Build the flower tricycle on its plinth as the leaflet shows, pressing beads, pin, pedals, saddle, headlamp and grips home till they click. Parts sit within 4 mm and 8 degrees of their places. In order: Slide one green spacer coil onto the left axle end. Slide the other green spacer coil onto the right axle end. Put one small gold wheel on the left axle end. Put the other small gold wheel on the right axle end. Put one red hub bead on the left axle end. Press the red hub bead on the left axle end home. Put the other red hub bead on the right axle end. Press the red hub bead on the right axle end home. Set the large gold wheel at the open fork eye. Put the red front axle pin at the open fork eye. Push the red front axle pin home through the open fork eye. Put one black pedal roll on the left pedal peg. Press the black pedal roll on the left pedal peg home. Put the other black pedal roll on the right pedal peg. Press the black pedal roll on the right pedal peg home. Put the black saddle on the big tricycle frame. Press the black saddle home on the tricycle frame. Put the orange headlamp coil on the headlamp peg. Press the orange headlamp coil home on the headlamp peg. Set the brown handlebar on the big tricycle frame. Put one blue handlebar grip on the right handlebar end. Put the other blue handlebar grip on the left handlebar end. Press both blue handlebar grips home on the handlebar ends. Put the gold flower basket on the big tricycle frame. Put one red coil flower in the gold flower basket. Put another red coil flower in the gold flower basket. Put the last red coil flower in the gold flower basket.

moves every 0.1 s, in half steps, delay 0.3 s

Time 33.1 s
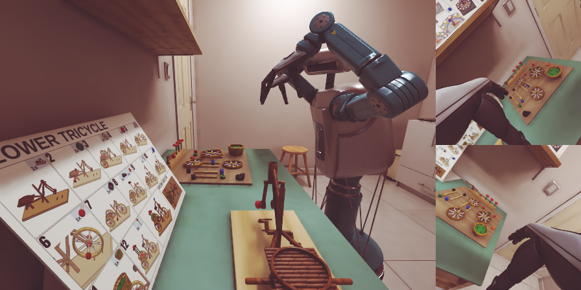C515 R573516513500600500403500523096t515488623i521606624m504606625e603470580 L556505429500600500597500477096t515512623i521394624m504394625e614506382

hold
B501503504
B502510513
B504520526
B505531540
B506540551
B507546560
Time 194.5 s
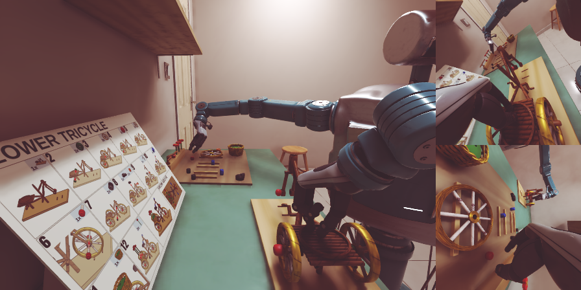C515 R471568479448582475544500410018t515523624i516570626m506543574e549521495 L543560325499600501548501413000t515462624i516443625m506456574e621525304

R498524499e500508500 Lt502504501
R496514498e498508499 Li498489502
R496508498e498506499
hold
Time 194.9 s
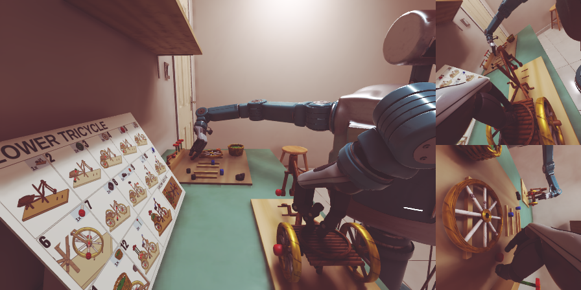C515 R471575479448582475544500410018t515523624i516570626m506543574e548524495 L543560325499600500548501412000t515462624i516443625m506456574e621524304

hold
Li498490503
hold
Rt500504500i500494499
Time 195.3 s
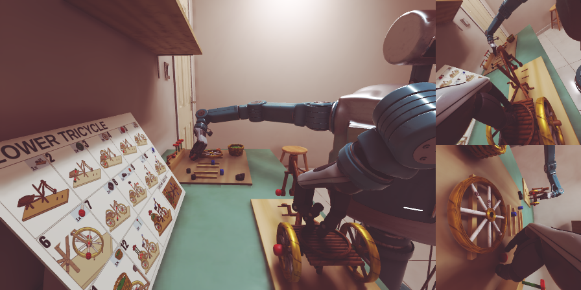C515 R471577479448582476544501410018t515523624i516570626m506543574e548525495 L543560325499600500548501412000t515462624i516443625m506456574e621524304

hold
Rt500504500i500494500 Lt503503501
Rt500504500i500496500 Li498488502
Ri500496500 Lt503502501
Rt500504500i500495500 Li498487502
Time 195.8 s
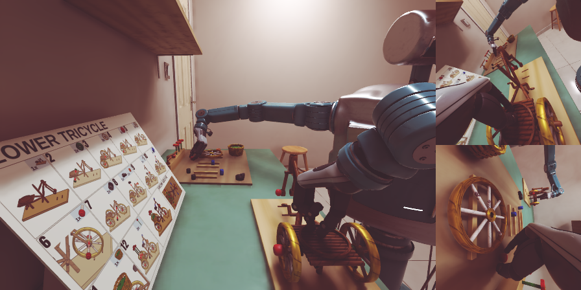C515 R471577479448582476544501410013t515527624i516566625m506543574e548525495 L543560325499600501548501412000t515463624i516445626m506456574e621525304

Rt500504500i500496500
Ri500495500
Ri501497499
Rt500507498i501492497m500500497
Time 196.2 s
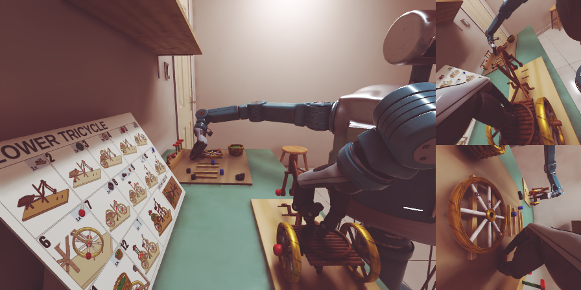C515 R471577479448582476544501410007t516530624i516561626m506543574e548525495 L543560325499600501548501412000t515462624i516444626m506456574e621525304

Rt501512496i502488495
Rt501513496m500500497
R496500498t501514496i502488496m500500497 Li498489502
R496492498t501510498i501492498m500500497
